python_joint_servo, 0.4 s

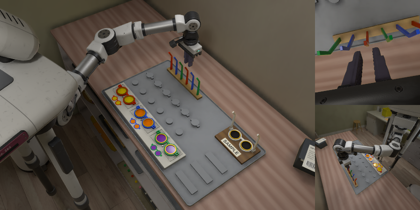R joints -14 99 84 65 85 100 148, 841 -200 164, 0 0 -100, 33 94 0, 19. Torso joints 606. Base. Camera -111 -735 1134, 52 39 -76, 59 -81 -1
arm.servo_j([-0.250, 1.725, 1.461, 1.131, 1.476, 1.740, 2.581])
arm.gripper.move(0.019)
torso.move(0.606)
base.move(0.000, 0.000, 0.000)

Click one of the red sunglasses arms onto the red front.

arm.servo_j([-0.258, 1.697, 1.478, 1.152, 1.491, 1.712, 2.577])
